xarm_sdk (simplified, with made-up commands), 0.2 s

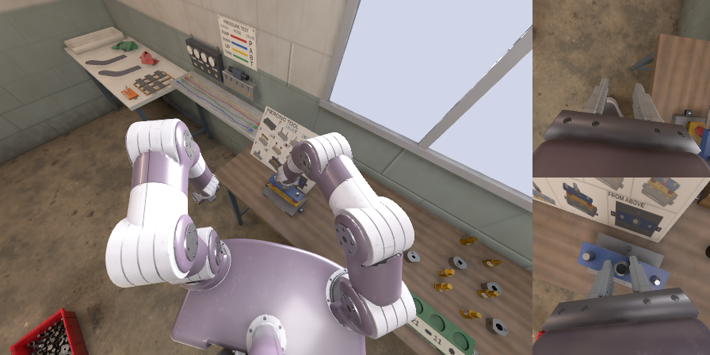R 486 19 146, 40 0 -92, -1 -100 0, 31. L 321 344 193, 23 35 -91, 83 -55 0, 44. Base. Camera 11 16 904, 53 11 -84, 21 -98 0
right.set_servo_cartesian([485.9, 19.4, 145.9, -179.8, -23.6, -0.6])
right.set_gripper_position(278)
left.set_servo_cartesian([320.9, 343.8, 193.4, -179.7, -24.7, 56.2])
left.set_gripper_position(401)
base.move(0.0, 0.0, 0.0)

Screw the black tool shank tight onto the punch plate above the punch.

right.set_servo_cartesian([484.9, -1.0, 161.6, -183.2, -19.6, -1.9])
right.set_gripper_position(294)
left.set_servo_cartesian([320.8, 343.9, 193.5, -179.7, -24.7, 56.2])
